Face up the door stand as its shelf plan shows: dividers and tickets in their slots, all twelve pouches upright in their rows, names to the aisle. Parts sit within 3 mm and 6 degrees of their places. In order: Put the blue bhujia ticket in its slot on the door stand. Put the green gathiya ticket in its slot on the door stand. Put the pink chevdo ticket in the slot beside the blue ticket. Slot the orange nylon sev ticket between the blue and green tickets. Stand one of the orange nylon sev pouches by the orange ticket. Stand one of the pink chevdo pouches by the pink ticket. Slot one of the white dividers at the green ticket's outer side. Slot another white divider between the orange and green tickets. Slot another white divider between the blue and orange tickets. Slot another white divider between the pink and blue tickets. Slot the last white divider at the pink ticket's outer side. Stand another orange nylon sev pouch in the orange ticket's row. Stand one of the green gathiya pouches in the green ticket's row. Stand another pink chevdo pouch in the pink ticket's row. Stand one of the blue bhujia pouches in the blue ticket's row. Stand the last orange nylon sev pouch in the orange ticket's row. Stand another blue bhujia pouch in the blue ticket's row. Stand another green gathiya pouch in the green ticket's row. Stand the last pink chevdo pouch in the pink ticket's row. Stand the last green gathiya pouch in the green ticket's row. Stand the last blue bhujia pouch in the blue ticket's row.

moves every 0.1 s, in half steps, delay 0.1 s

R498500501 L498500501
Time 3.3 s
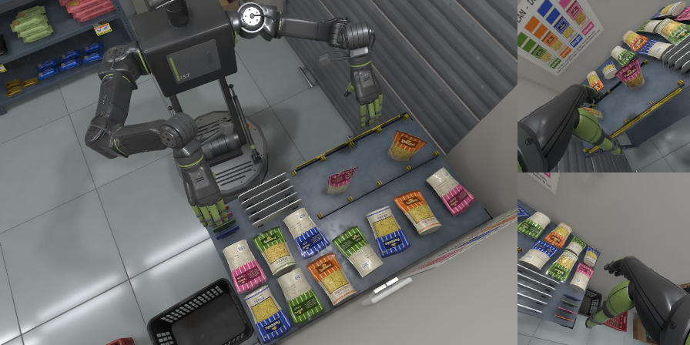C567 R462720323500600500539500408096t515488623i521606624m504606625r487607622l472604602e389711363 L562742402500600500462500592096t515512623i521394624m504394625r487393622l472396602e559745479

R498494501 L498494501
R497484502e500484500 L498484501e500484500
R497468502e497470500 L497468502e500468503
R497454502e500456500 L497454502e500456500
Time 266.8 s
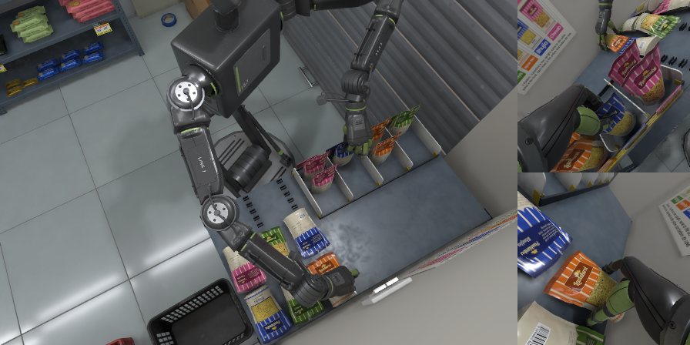C567 R546788278509598484587500549095t515491624i524601626m506603626r490540566l479539560e465726316 L559767383499600500481500598001t518462625i521446625m504447624r487414622l473412609e585695474

hold
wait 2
Rt500503500i500500499m500497499 Lt496504500i500494501m500492502r500510501l499512502
Rt500512500i500491499m500489499 Lt496518499i500480500m500481501r500513500l500514500
Rt500512500i500492499m500488500 Lt496526499i500477499m500476501r500506499l500503499
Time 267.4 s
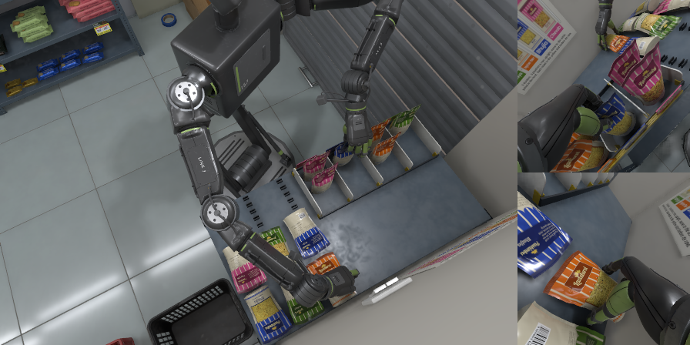C567 R546788278509598484587500549091t515494624i524599626m506600625r490540566l479539560e465726316 L559767383499600500481500598007t517465625i521442625m504442625r487420622l472419611e585695474

Rt500511500i500494499m500489501 Lt499517499i500483499m500484500r500500499l500498499
Rt500505500i500498499m500495500 Lt500506500i500494500
Rt500504500i500496500m500496500 Lm500499500
Ri500495500
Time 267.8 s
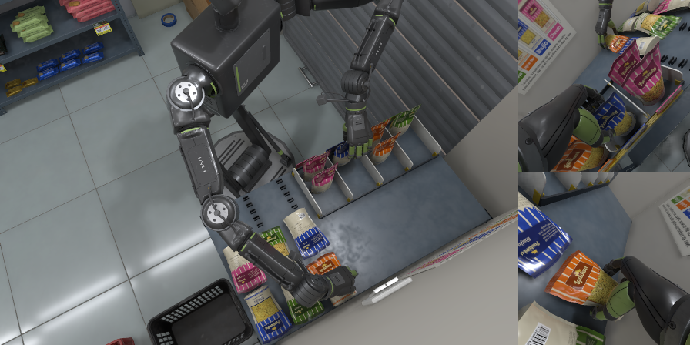C567 R546788278509598484587500549069t515505624i524591625m506588625r490540566l479539560e465726316 L559767383499600500481500598047t514485624i521422625m504423625r487423621l472420610e585695474

Rt500504500i500499500
R500498503t500505500i500499500m500498500r500500498l500500498 L500498503t500499500
R500484503t500505500i500499500m500498500r500500497 L500484503
R498464501t500505500i500498500m500497500r500500497l501500497 L498464501
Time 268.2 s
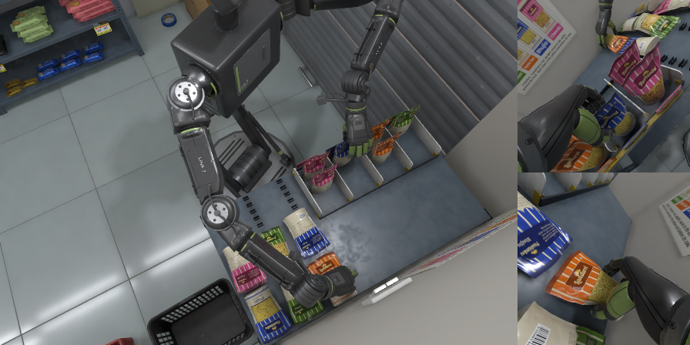C567 R546787278509598484587500550064t515508624i524588625m506586625r490540565l478539558e465726316 L559767383499600500481500598046t515484624i521423625m504423625r487423621l472420610e585695474

R500448503503502500500t500503500r500500497 L498446501e493460505
R501440509504504502500i500498500r500501498 L498436501
R517434527515510507500r500501500 L498432501502498499500
R529432548529520514500t500501500 L500436500502496499500
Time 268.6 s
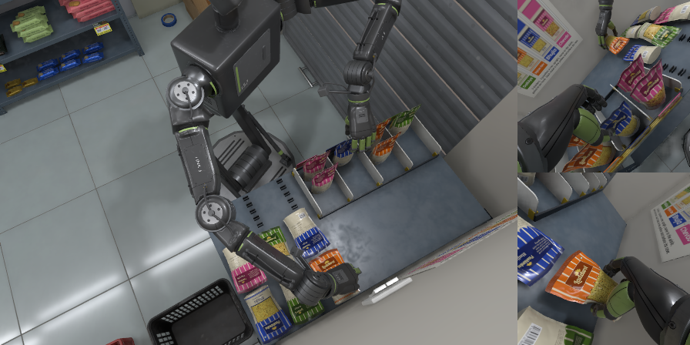C567 R547776279507599487588500547061t515510624i524587625m506585626r490541562l479539556e463722314 L559755382499600500481500598046t515483624i521423625m504423625r487423621l472420610e584688475

R543438565539528517500r500500501l500500501 L507444495501486502500
R547450574544532518500r500500501 L515452490502472503500
R548460579547532516500r500500502l500500501e543484516 L519456482504458502500e487462468
R547466577550534512500l500500501e534492513 L523458477505448504500e484458455
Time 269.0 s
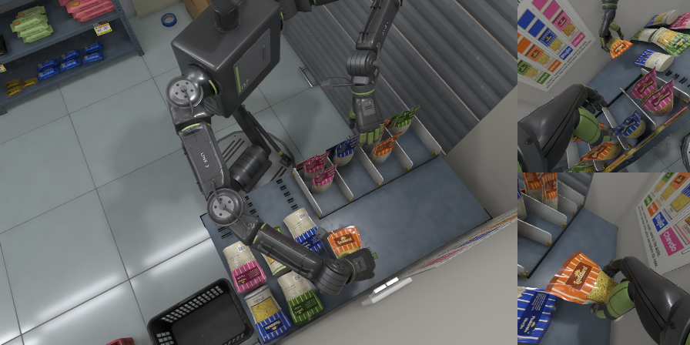C567 R556764294496599516596500528061t515510624i524586625m506585625r490541563l479539557e471717316 L561743381498600501466498594046t515483624i521423625m504423625r487423621l472420610e583681475

R545472576550534509500t500501500l500500501e519506513 L524462476505442504500
R543480575551534506500e509518509 L526466474505442504500
R543482580552534501500e497528502 L526470474503442505500
R542482578550534499500e484532501 L526470474503442505500
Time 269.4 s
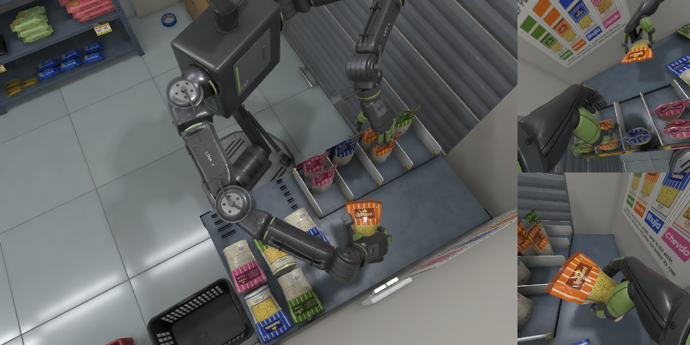C567 R566758312499585553600500503061t515510624i524586625m506584625r490541564l479539558e476717318 L567735375493600504430493571046t515483624i521423625m504423625r487423621l472420610e579673465

R539488577551534496500e477538499 L526474477503442505500
R541488579550534492500 L526474477501442504500
R540490582550534487500r500499501l500500501 L527476476501442504500
R538492579547534487500 L527476476499442506500
